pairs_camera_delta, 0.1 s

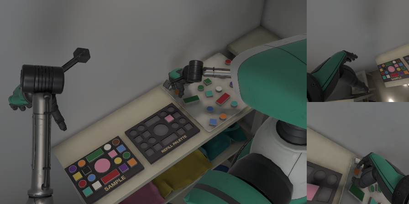R 94 -44 1406, 6 64 77, -46 -66 59, 20, tips 15 22 124, 15 72 125, 7 43 74, -10 40 66, -21 40 59. L -249 26 821, 7 64 77, 74 48 -47, 96, tips 15 12 123, 21 -106 124, 4 -106 125, -13 -107 122, -28 -104 102. Base. Camera 1096, -7 -64 -77

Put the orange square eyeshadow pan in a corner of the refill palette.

R: position x=+0 y=+2 z=+2 rotation rx=+0.1 ry=+0.2 rz=+0.1 grip=-1 thumb thumb_x=+0 thumb_y=+0 thumb_z=+0 index index_x=+0 index_y=-1 index_z=+0 middle middle_x=+0 middle_y=+0 middle_z=+0 ring ring_x=+0 ring_y=+0 ring_z=+0 little little_x=+0 little_y=-1 little_z=+1 | L: position x=+0 y=+0 z=+0 | base forward=+0 left=+0 turn_left=+0.0
